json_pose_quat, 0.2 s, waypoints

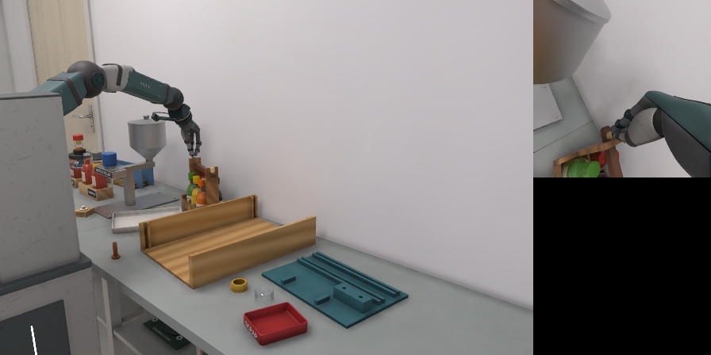R 315 -724 208, -6 -3 -100, 40 -91 0, 0, tips 14 43 124, 23 48 125, 6 50 124. Base. Camera -1056 205 555, 70 -67 -26, -69 -72 0
{"arm": {"position": [0.315, -0.724, 0.208], "rotation": [0.006, 0.978, 0.206, -0.034], "gripper": 0.000, "thumb": [0.014, 0.043, 0.124], "index": [0.023, 0.048, 0.125], "middle": [0.006, 0.050, 0.124]}, "base": [0.000, 0.000, 0.000]}

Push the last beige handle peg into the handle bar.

{"arm": {"position": [0.316, -0.723, 0.228], "rotation": [0.007, 0.978, 0.206, -0.033], "thumb": [0.016, 0.055, 0.120], "index": [0.022, 0.045, 0.123], "middle": [0.006, 0.047, 0.123]}}
